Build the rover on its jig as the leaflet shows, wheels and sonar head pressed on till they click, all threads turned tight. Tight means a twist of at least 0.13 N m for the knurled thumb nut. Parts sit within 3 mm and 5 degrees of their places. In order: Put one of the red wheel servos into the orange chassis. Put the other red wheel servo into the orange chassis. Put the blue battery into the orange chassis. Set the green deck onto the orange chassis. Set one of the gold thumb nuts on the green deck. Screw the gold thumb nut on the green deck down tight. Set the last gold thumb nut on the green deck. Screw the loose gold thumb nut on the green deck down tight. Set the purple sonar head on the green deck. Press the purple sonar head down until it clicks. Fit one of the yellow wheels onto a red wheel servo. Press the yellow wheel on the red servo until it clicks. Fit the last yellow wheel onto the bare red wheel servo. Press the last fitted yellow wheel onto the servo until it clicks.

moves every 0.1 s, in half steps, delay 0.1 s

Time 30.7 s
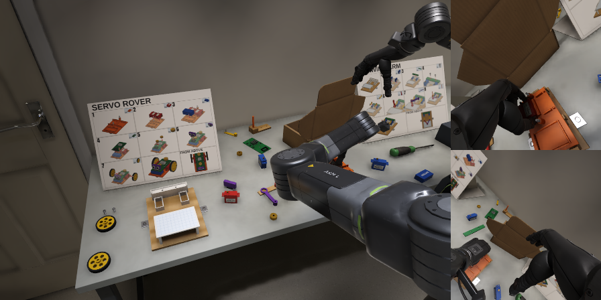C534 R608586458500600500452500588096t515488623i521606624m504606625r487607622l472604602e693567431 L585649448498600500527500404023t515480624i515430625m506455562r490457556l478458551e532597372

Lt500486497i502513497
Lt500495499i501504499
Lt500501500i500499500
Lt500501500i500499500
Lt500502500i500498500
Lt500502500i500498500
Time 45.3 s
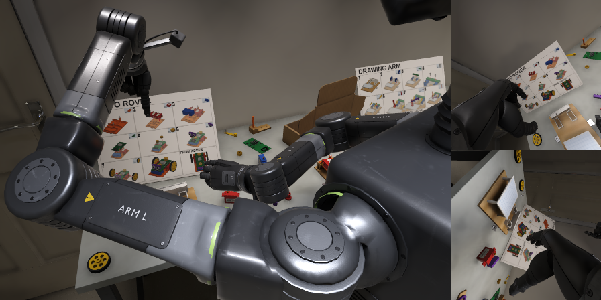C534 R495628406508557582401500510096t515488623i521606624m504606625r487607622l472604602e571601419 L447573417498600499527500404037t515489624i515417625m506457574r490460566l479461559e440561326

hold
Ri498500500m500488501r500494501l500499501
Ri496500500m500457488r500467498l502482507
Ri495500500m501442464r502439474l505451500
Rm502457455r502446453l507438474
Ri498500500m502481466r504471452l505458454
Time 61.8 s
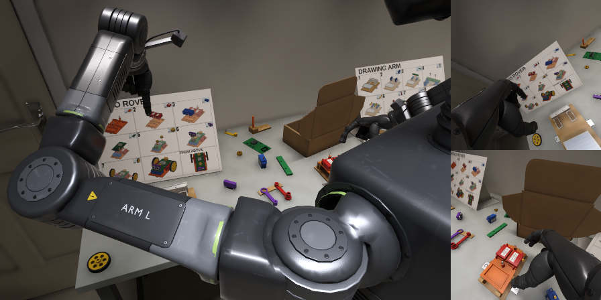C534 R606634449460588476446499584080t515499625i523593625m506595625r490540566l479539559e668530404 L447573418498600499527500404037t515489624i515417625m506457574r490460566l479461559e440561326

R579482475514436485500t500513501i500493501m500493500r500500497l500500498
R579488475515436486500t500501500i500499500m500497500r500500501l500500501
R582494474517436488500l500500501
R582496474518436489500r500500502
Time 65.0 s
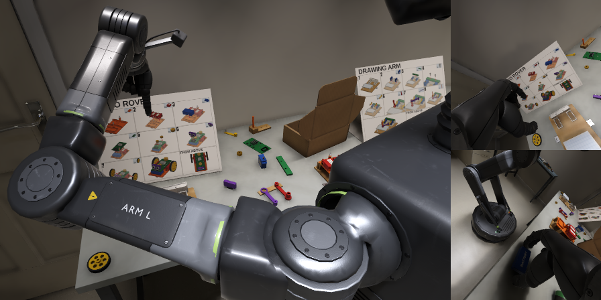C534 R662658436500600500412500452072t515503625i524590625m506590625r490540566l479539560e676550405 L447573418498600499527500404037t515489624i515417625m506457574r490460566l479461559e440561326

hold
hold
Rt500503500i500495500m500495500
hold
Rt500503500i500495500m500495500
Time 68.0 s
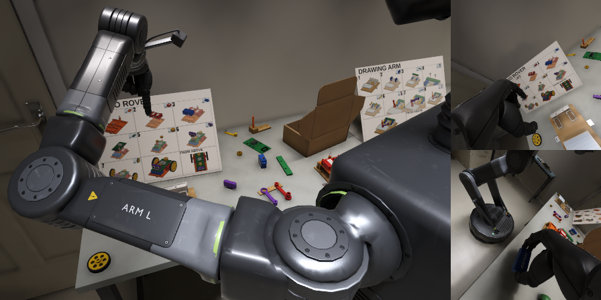C534 R655641436500600500411500454050t515511624i523576625m506576625r490543556l478541551e670532402 L447573417498600499527500404037t515489624i515417625m506457574r490460566l479461559e440561326

R410426497500508500500
R401446495499508502500
R392470496499510502500
R385486496499512502500
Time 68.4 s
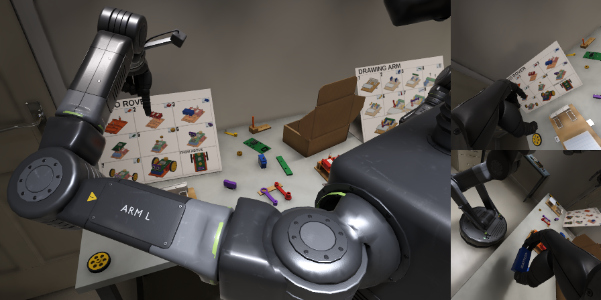C534 R636628435500600500409500459050t515511624i523576625m506576625r490543556l478542551e663521400 L447573417498600499527500404037t515489624i515417625m506457574r490460566l479461559e440561326

R379500494500512500500
R381510495502510501500
R385524496502510501500
R392538496500510503500
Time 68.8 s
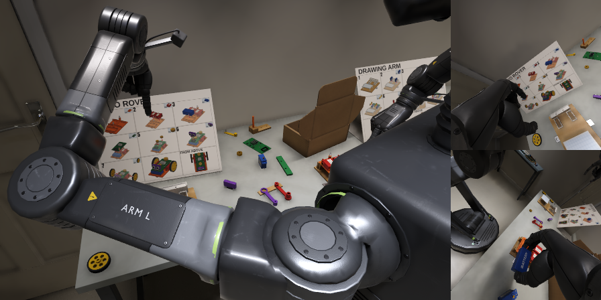C534 R612629435501600500406501466050t515511624i523576625m506576625r490543556l478542551e657521407 L447573418498600499527500404037t515489624i515417625m506457574r490460566l479461559e440561326

R410548497500510503500
R430548497502508501500
R456540499
R476530499502502501500
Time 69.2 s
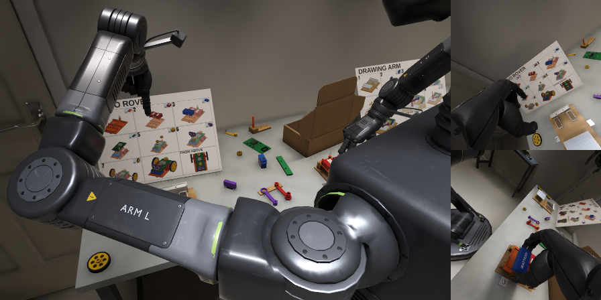C534 R595638434501600500404501472050t515511624i523576625m506576625r490543556l478542551e651528417 L447573418498600499527500404037t515489624i515417625m506457574r490460566l479461559e440561326

R490520500
R498510499
Rt502524496
hold
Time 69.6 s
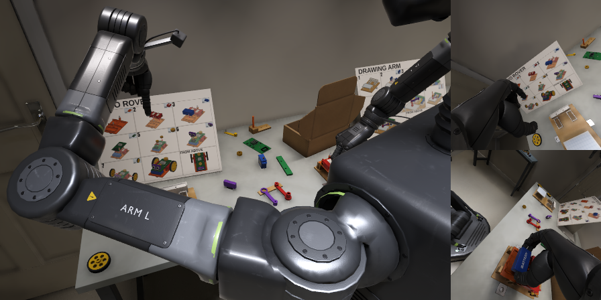C534 R593642434500600500404500472050t515511624i523576625m506576625r490543556l478542551e651531419 L447573418498600499527500404037t515489624i515417625m506457574r490460566l479461559e440561326

hold
hold
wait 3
R500500497506500499500
R498504496511500498500
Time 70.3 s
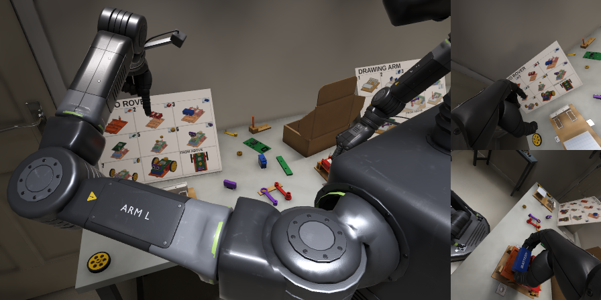C534 R593642434500600501404500472050t515511624i523576625m506576625r490543556l478542551e651531419 L447573418498600499527500404037t515489624i515417625m506457574r490460566l479461559e440561326

R498508493518500496500
R497512490522500497500
R499510492521500496500
R499508494515500496500
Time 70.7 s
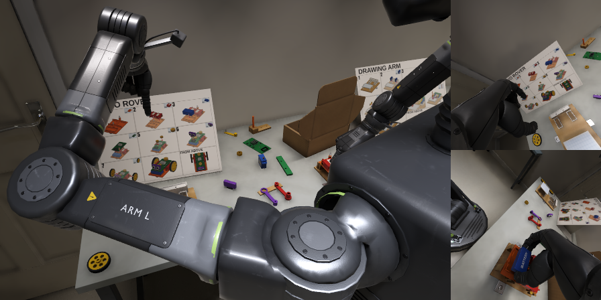C534 R593645434502599515404506473050t515511624i523576625m506576625r490543556l478542551e652531418 L447573418498600499527500404037t515489624i515417625m506457574r490460566l479461559e440561326

R500506497508500499500
R500510497
R500510497
R501510498
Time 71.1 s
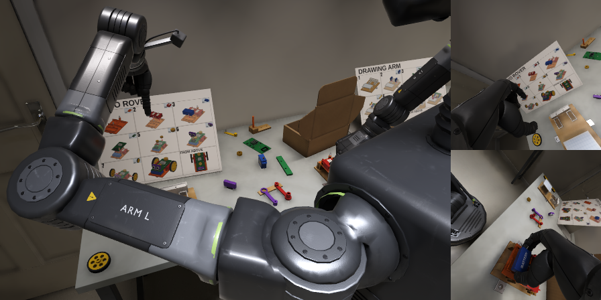C534 R593647433503598518404508473050t515511624i523576625m506576625r490543556l478542551e653533419 L447573418498600499527500404037t515489624i515417625m506457574r490460566l479461559e440561326

R498506499
hold
R498500496
R498498493
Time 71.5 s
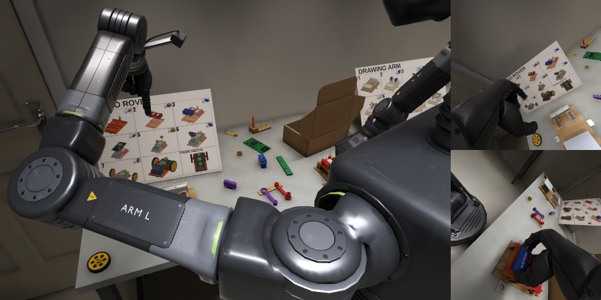C534 R592648434503598518404508473050t515511624i523576625m506576625r490543556l478542551e653534419 L447573418498600499527500404037t515489624i515417625m506457574r490460566l479461559e440561326

R497498490
R498498493
R498500499488500503500
R500502503476500505500
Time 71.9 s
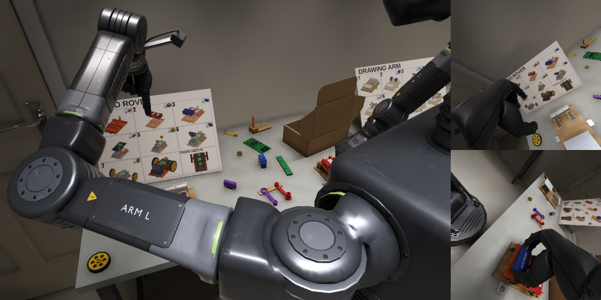C534 R592649433502599516404507473050t515511624i523575625m506575625r490543556l478542551e653534420 L447573418498600499527500404037t515489624i515417625m506457574r490460566l479461559e440561326

R501504506471500505500
R501502506476498505500
R500502503486500502500
hold
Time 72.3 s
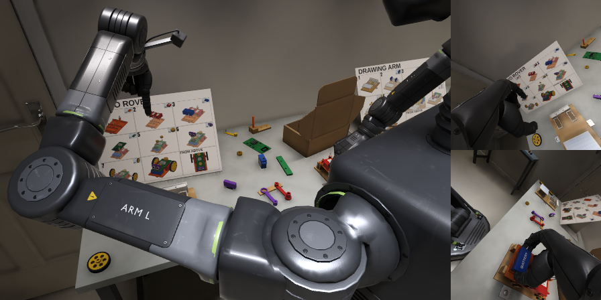C534 R592650434499600499404499472050t516511624i523575625m506575625r490543556l478542551e651537422 L447573418498600499527500404037t515489624i515417625m506457574r490460566l479461559e440561326

R501500498500500500500
hold
R502500501
hold
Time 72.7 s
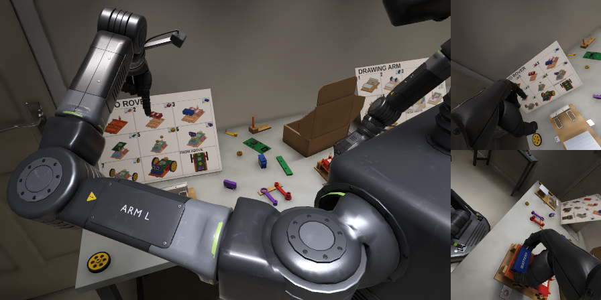C534 R592650434499600499404499472050t516511624i523575625m506575625r490543556l478542551e651538422 L447573417498600499527500404037t515489624i515417625m506457574r490460566l479461559e440561326

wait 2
R501500498t501512499i500495499m500495499
Rt500499500i500499500m500499500
Ri500501500m500501500
Rt500499500i500502500m500502500
Rt500499500i500503500m500503500
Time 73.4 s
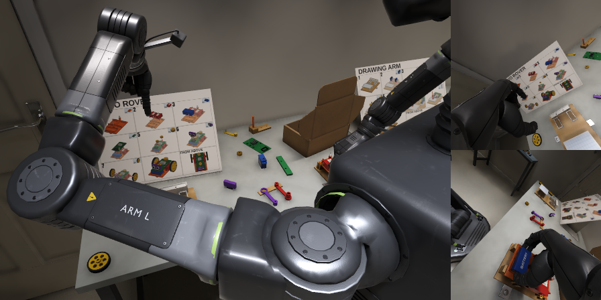C534 R592650434499600499404499472053t516508624i524576625m506576625r490543556l478542551e651538422 L447573418498600499527500404037t515489624i515417625m506457574r490460566l479461559e440561326

Rt500498500i500503500m500503500
Rt500493500i500510500m500510500r500498504l500500502
Rt500496500r500499503l500499503
Rt500499500i500506500r500498507l501498506
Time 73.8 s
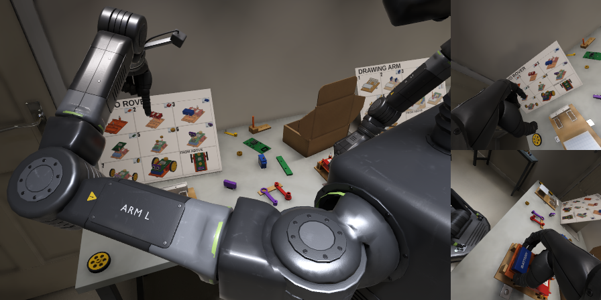C534 R592650434499600499404499472065t516504624i524584625m506584625r490542558l478541552e651538422 L447573418498600499527500404037t515489624i515417625m506457574r490460566l479461559e440561326

Rt499503500r500500504
R500494497r500500504l500500503
R500490497r500500502l500500502
R500482497t500501500r500500502
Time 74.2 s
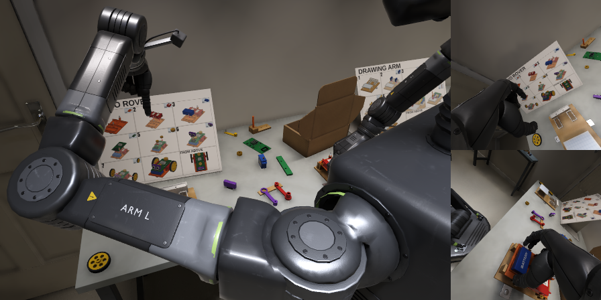C534 R592650434499600499404499472067t515506624i524587625m506587625r490542563l478540557e651537422 L447573418498600499527500404037t515489624i515417625m506457574r490460566l479461559e440561326

R501472498
R501462498t500498500i500502500m500502500r500499501l500500501
R500458497r500499501
R500462497
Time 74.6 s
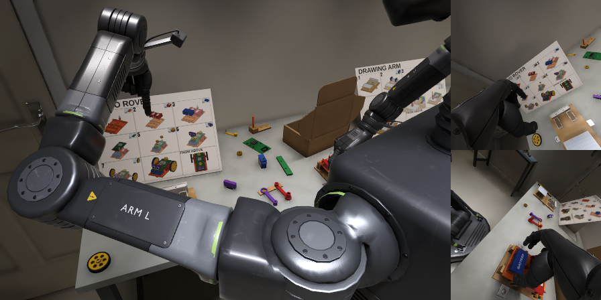C534 R593644434499600499404499472068t515505624i524588625m506588625r490541565l478539559e651532419 L447573418498600499527500404037t515489624i515417625m506457574r490460566l479461559e440561326

R500470497
R498480499r500500501
hold
R501496498
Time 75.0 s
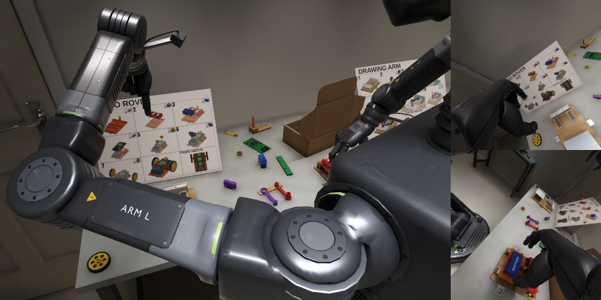C534 R592639434499600499404499472070t515504624i524589625m506589625r490540566l478540559e651529418 L447573418498600499527500404037t515489624i515417625m506457574r490460566l479461559e440561326

hold
hold
hold
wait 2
R500470497
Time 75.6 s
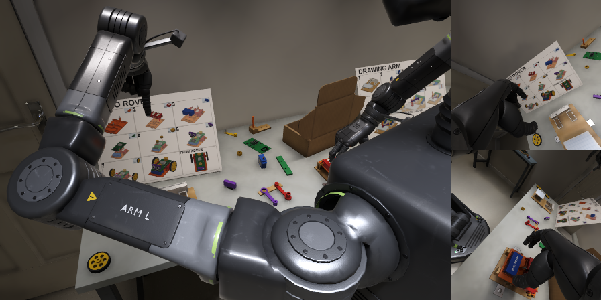C534 R592639434500600499404499472070t515504624i524589625m506589625r490540566l478540559e651528417 L447573418498600499527500404037t515489624i515417625m506457574r490460566l479461559e440561326

R500440497
R498422499
R500428497
R500454497
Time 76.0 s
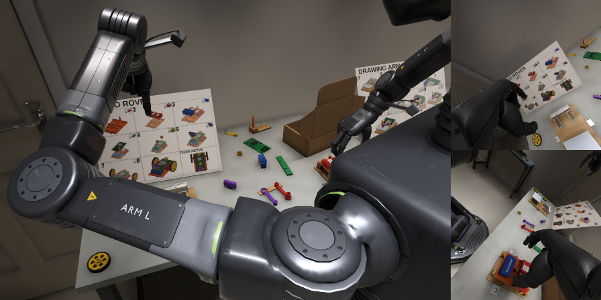C534 R592626434499600499404499472070t515504624i524589625m506589625r490540566l478540559e650519411 L447573417498600499527500404037t515489624i515417625m506457574r490460566l479461559e440561326

hold
R501498498
hold
hold
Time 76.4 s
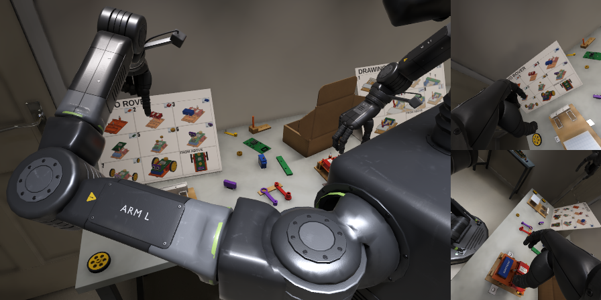C534 R592624434500600499404499472070t515504624i524589625m506589625r490540566l478540559e650517409 L447573418498600499527500404037t515489624i515417625m506457574r490460566l479461559e440561326

hold
B500499500
B498493500
B495480500
B491466500
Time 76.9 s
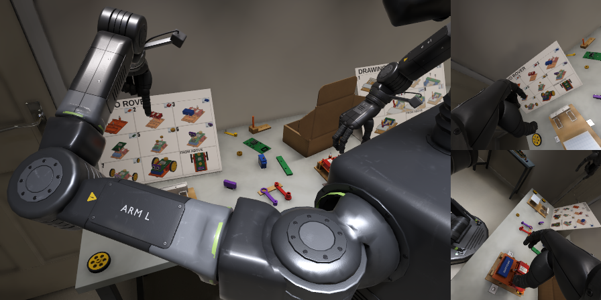C534 R593624434500600499404500472070t515504624i524589625m506589625r490540566l478540559e654517410 L448573418498600499527500404037t515489624i515417625m506457574r490460566l479461559e443561327

B488456500
B486449499
B486447499
B487451500
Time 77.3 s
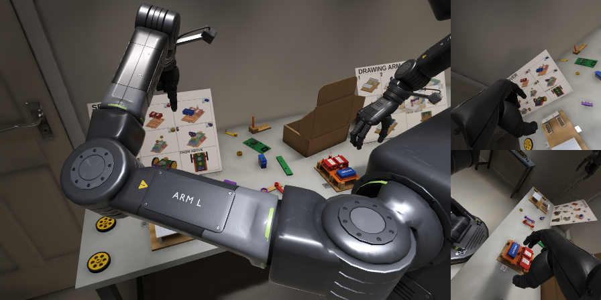C534 R615624440499600499404499472070t515504624i524589625m506589625r490540566l478540559e675518416 L469573424498600499527500404037t515489624i515417625m506457574r490460566l479461559e464561334

B489459500
B492471500
B495484500
hold
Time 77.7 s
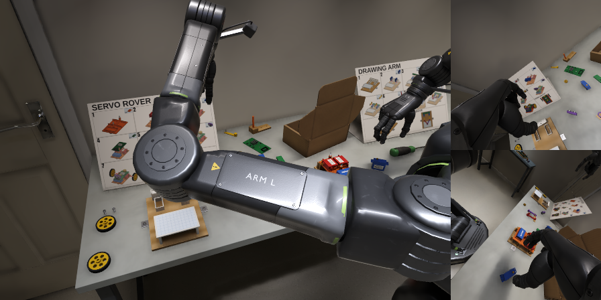C534 R631624445499600499404499472070t515504624i524589625m506589625r490540566l478540559e688517420 L485573429497600499527500404037t515489624i515417625m506457574r490460566l479461559e477561337

hold
hold
hold
hold
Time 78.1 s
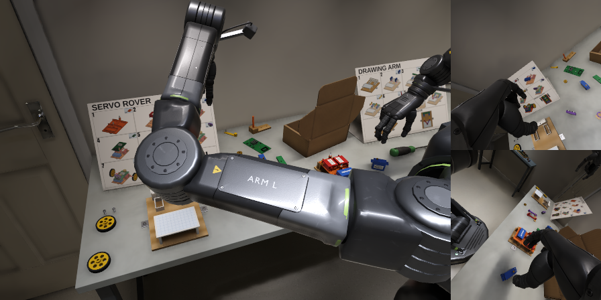C534 R629624444500600499404500472070t515504624i524589625m506589625r490540566l478540559e687517420 L483573428498600499527500404037t515489624i515417625m506457574r490460566l479461559e477561337

hold
hold
hold
hold
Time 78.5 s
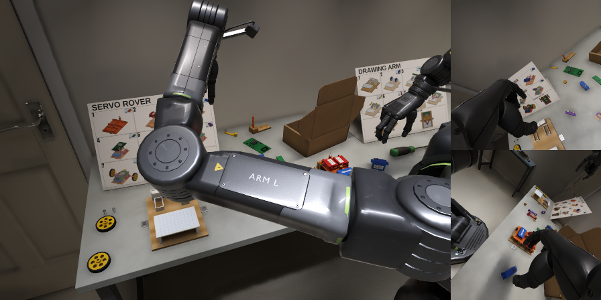C534 R630624445499600499404499472070t515504624i524589625m506589625r490540566l478540559e688517420 L485573429498600499527500404037t515489624i515417625m506457574r490460566l479461559e477561338

hold
hold
L501496498
R501496498e499502494 Le500504503
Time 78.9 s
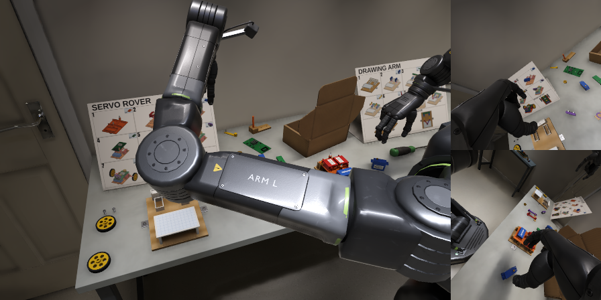C534 R630624445500600499404499472070t515504624i524589625m506589625r490540566l478540559e688517420 L485573429498600499527500404037t515489624i515417625m506457574r490460566l479461559e477561338

Re498504489 Le501508506
Re498506486 Le501512506
Re498506486 Le500510507
R500496497e496506485 Le501512508
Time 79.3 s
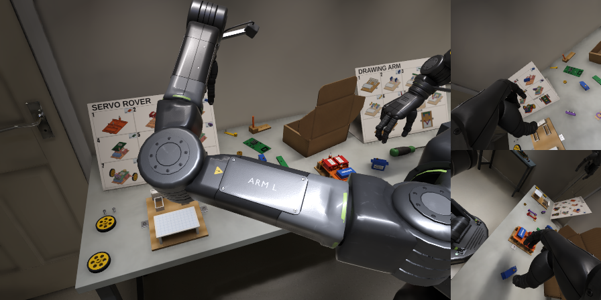C534 R630624445500600499404499472070t515504624i524589625m506589625r490540566l478540559e687519418 L485573429498600499527500404037t515489624i515417625m506457574r490460566l479461559e477563339

Re496508482 L500496497e500514510
Re497510480 Le502516511
Re497512478 Le500518513
Re495514476 L502494497e502518514
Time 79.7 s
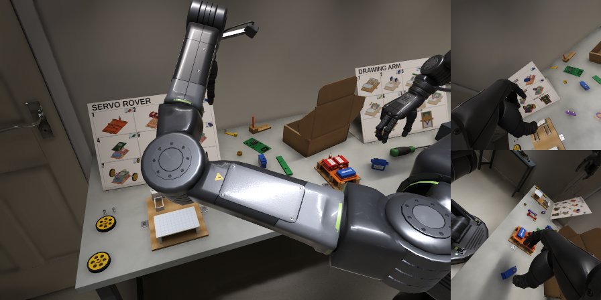C534 R630624445499600499404499472070t515504624i524589625m506589625r490540566l478540559e687521414 L485573429498600499527500404037t515489624i515417625m506457574r490460566l479461559e477566341

Re493516472 Le501520516
Re493518472 Le501520516
R500496497e492520471 Le501520516
Re493522470 Le502520517
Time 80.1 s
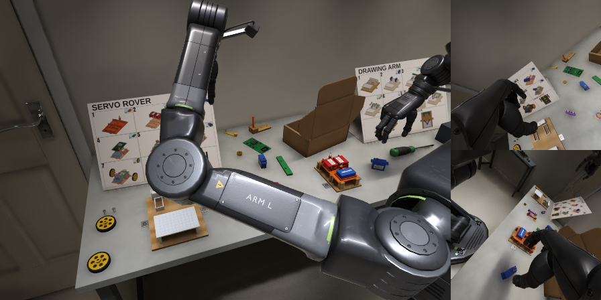C534 R630624445499600499404499472070t515504624i524589625m506589625r490540566l478540559e686524409 L485572429498600499527500404037t515489624i515417625m506457574r490460566l479461559e478570344

Re491524468 L500496497e501522518
Re490526470 Le503522520
Re493528470 Le503522520
Re502536471 Le503520520
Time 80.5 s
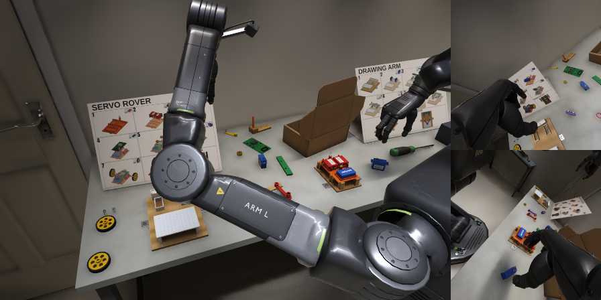C534 R630624445500600499404499472070t515504624i524589625m506589625r490540566l478540559e684530402 L485572429498600499527500404037t515489624i515417625m506457574r490460566l479461559e478575348

Re513544472 Le503520520
Re518550473 Le503520520
Re518554476 Le504520521
Re515554476 Le504520521
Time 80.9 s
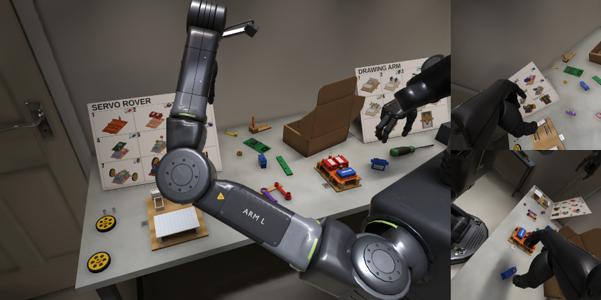C534 R630624445500600499404499472070t515504624i524589625m506589625r490540566l478540559e687540397 L485572429498600499527500404037t515489624i515417625m506457574r490460566l479461559e479579352

Re514556478 Le504520521
Re510558480 Le506520522
Re509560482 Le506520522
Re506560482 Le507518520
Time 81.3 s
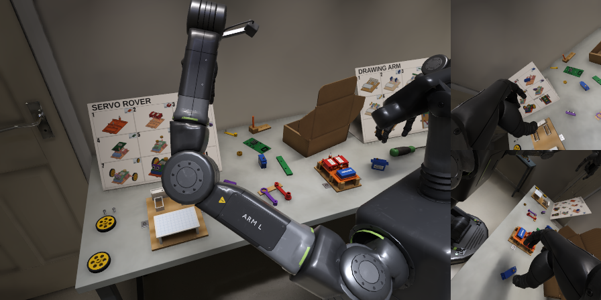C534 R630624445500600499404499472070t515504624i524589625m506589625r490540566l478540559e689552393 L485572429498600499527500404037t515489624i515417625m506457574r490460566l479461559e480583356

Re504560485 L502498497e510518520
Re502558487 Le510518520
R500500497e502552491 L500500497e510516517
Re501542496 Le509512514
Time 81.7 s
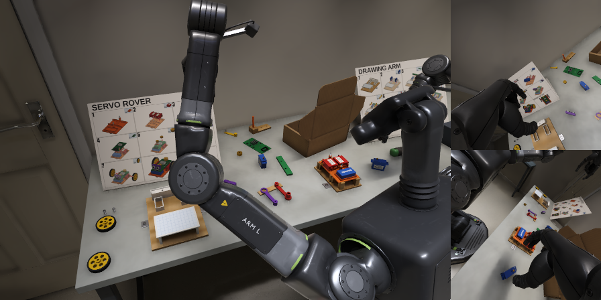C534 R630624445500600499404499472070t515504624i524589625m506589625r490540566l478540559e690563390 L485573429498600499527500404037t515489624i515417625m506457574r490460566l479461559e482586360

Re501536498 Le509510512
Re500530500 L500500497e507508510
Le506508509
R500502500 L500502500
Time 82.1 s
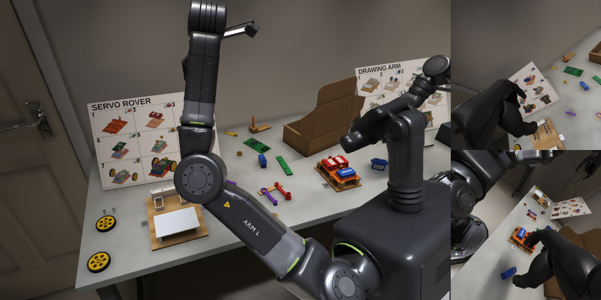C534 R630624445500600499404499472070t515504624i524589625m506589625r490540566l478540559e690570389 L485573429498600499527500404037t515489624i515417625m506457574r490460566l479461559e483588362

Re499512504 Le504506505
hold
R500500497 L498502499
hold
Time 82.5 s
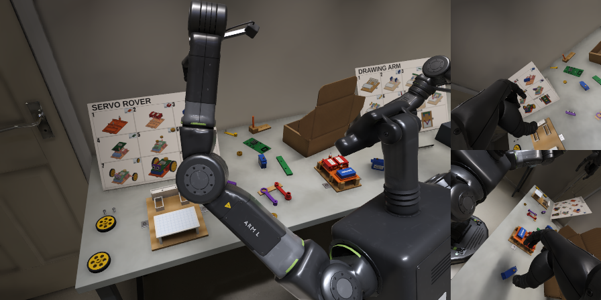C534 R630624445500600499404499472070t515504624i524589625m506589625r490540566l478540559e690571389 L485573429498600499527500404037t515489624i515417625m506457574r490460566l479461559e484588363

hold
hold
hold
L505510506500504500500t500496500i500504500
L512520517500510503500t500491500i500510500e492506497
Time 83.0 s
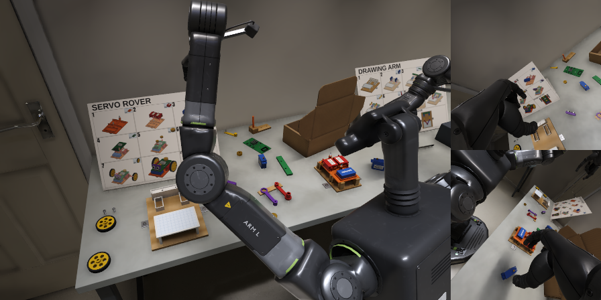C534 R630624445500600499404499472070t515504624i524589625m506589625r490540566l478540559e690571389 L485573429498600499527500404037t515489624i515417625m506457574r490460566l479461559e484589363

L523538532500518507500t500497500i500503500e489510494
L535552544500524507500t501492499i501508499m500500498r500499499l500500499e489518504
L544570558498532509500t500498500i500503500m499500500r500500501l501500500e489536524
L549578567500536510500t500497500i500504500r500500501l500500501e492544537
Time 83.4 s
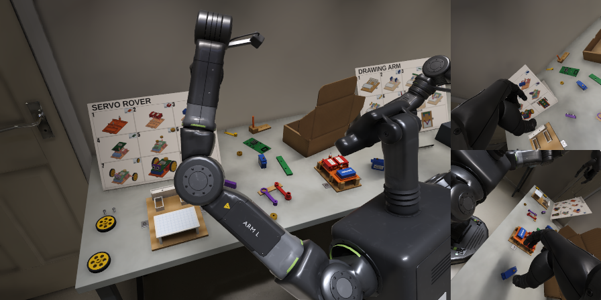C534 R630624445500600499404499472070t515504624i524589625m506589625r490540566l478540559e690571389 L490582436493600499514500401025t515481624i515426625m506457573r490460565l479461559e482593365

L553580570502538511500t500499500m500500501l500500501e495546539
L551580569502538511500t501491499i501508499m500500498r500500498l500500498
L551578569504538511500t500499500i500501500m500499500r500500499l500500499
L551580569504538511500t500494499i500506499m500500499
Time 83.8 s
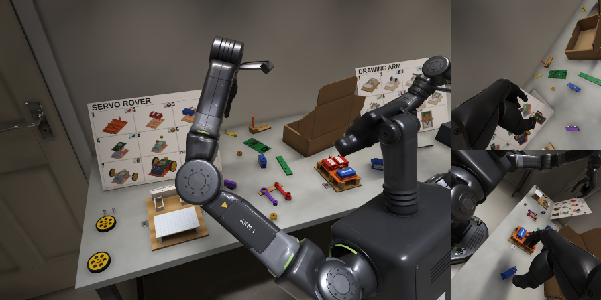C534 R630624445500600499404499472070t515504624i524589625m506589625r490540566l478540559e690572389 L500598451485599502487500401018t516476624i516431625m506457573r490460565l479461559e481602373

L549582567504536511500t499503501i499497501m500500502r500500501l500500501
L549580567504536511500m500500501
L549580567506538509500
L549580567506538509500i500499500
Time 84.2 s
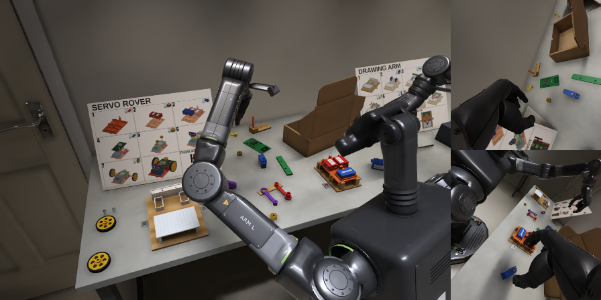C534 R630624445500600499404499472070t515504624i524589625m506589625r490540566l478540559e690572389 L510615466479597509462500408021t515478625i515428626m506457574r490460566l478461559e484612382

L549582567506538509500e527542541
L549580567507538510500
L548578566508536509500
L545578564508534509500
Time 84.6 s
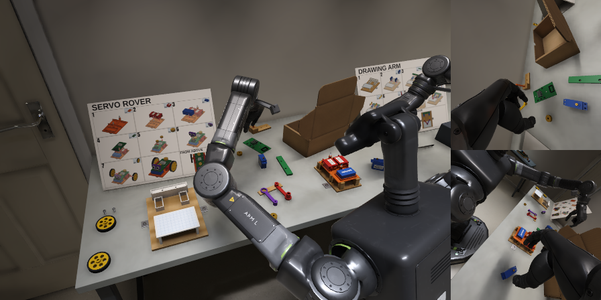C534 R630624445500600499404499472070t515504624i524589625m506589625r490540566l478540559e690571389 L520631481476595519438500421022t515479625i515427625m506457574r490460566l478461560e491620391

L539570555507530508500
L531560541506524505500
L519544524505516504500
L509530512503510502500
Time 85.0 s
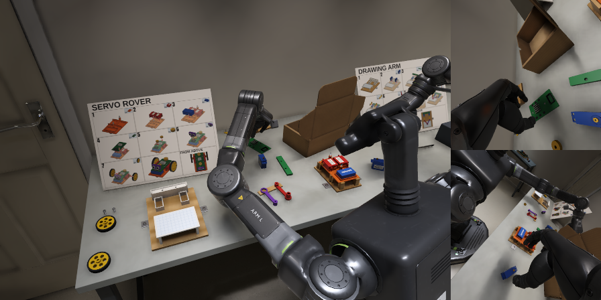C534 R630624445500600499404499472070t515504624i524589625m506589625r490540566l478540559e690571389 L528646492476593528424500435022t515479625i515427625m506457574r490460566l478461560e497628397

L505516504
L500508500
L500502497
hold
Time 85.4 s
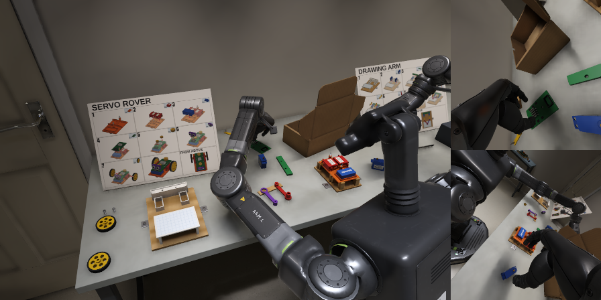C534 R630624445500600499404499472070t515504624i524589625m506589625r490540566l478540559e690571389 L529649493476593529422500437022t515479625i515427625m506457574r490460566l478461560e498629397

hold
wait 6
L497496498
hold
hold
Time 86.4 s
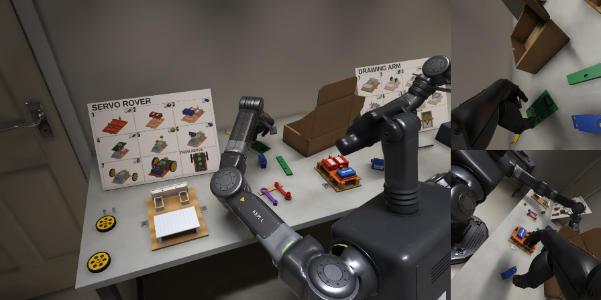C534 R630624445500600499404499472070t515504624i524589625m506589625r490540566l478540559e690571389 L528649493476593529422500437022t515479625i515427625m506457574r490460566l478461560e498629397

hold
L496504502
L493512510
L488522516
L484530521501500498500
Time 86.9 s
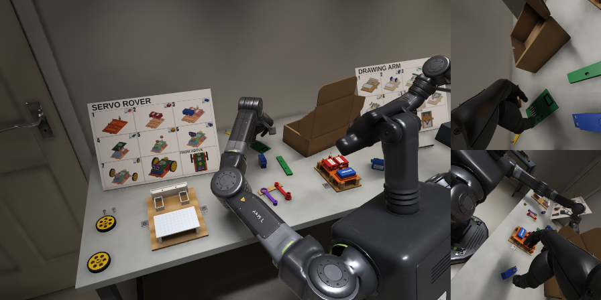C534 R630624445500600499404499472070t515504624i524589625m506589625r490540566l478540559e690571389 L527651495476593529422500437022t515479625i515427625m506457574r490460566l478461560e499630398

L486532519
L488528516
L491518508
L496510502
